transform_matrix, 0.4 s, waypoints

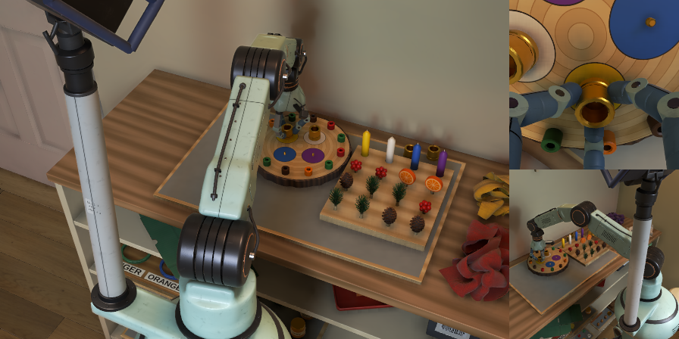R 626 161 61, 1 1 -100, -39 92 0, 25, tips 0 -20 146, 18 10 146, -18 10 146. Base. Camera -690 -456 1258, 64 35 -68, 45 -89 -4
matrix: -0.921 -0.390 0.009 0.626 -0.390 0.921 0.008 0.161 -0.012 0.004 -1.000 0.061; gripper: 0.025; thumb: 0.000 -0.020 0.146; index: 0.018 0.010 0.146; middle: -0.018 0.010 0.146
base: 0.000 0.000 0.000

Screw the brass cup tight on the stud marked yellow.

matrix: -0.893 0.450 0.008 0.626 0.450 0.893 0.005 0.161 -0.005 0.008 -1.000 0.061; gripper: 0.010; thumb: 0.000 -0.002 0.136; index: -0.005 -0.002 0.131; middle: 0.007 -0.004 0.131
